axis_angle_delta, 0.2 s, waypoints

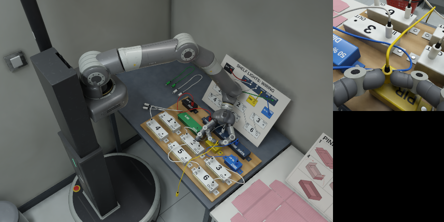R 428 -412 881, -74 -45 -51, -52 86 -1, 6, tips 0 -17 159, 30 96 175, 0 12 161, -30 96 176. Base. Camera -321 -952 2187, 40 50 -76, 78 -63 0

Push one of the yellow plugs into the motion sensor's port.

position: 0.0 0.0 -0.2; rotation: 0.80 0.52 0.30 0.1; gripper: 0.9; thumb: 0.0 -0.4 0.0; index: 0.0 2.2 -1.4; middle: 0.0 0.6 -0.1; ring: 0.0 2.2 -1.4
base: 0.0 0.0 0.0
